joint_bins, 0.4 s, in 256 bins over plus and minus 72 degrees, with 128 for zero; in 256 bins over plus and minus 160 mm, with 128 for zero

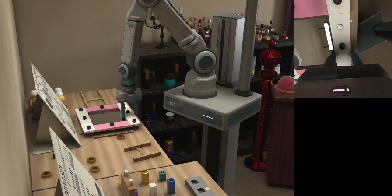R joints 31 35 -15 138 45 12 28, 294 -229 40, 0 0 -100, -89 45 0, 49. Torso joints 559. Base. Camera 1373 959 760, -66 -65 -37, -70 71 0

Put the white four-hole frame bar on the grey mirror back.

127 127 127 128 127 129 128 139 128 128 128 128
